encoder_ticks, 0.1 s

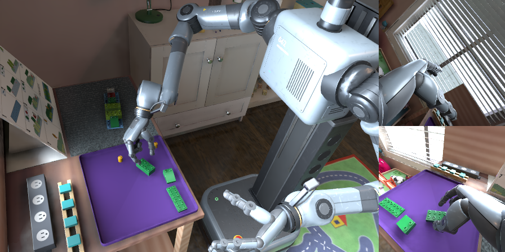R joints 49 61 -78 106 55 -27 64, 550 -84 57, -22 44 -87, 96 26 -12, 25, tips 17 18 124, 26 75 125, 6 43 75, -13 40 67. L joints -31 33 1 130 -25 -11 150, 498 320 296, 78 -62 2, -62 -78 8, 96, tips 17 13 122, 29 -106 123, 6 -107 125, -18 -107 121. Torso joints 647. Base. Camera 732 543 849, -34 -63 -70, -92 38 10
2601,2739,1160,3255,2670,1738,2773,25,17,18,124,26,75,125,6,43,75,-13,40,67,1693,2418,2062,3524,1766,1921,3754,96,17,13,122,29,-106,123,6,-107,125,-18,-107,121,647,0,0,2048

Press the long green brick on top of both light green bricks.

2609,2713,1147,3230,2687,1746,2744,25,17,17,124,27,75,125,6,44,74,-13,40,67,1693,2418,2062,3524,1765,1922,3754,96,17,13,122,29,-106,124,6,-107,125,-18,-107,121,647,0,0,2048
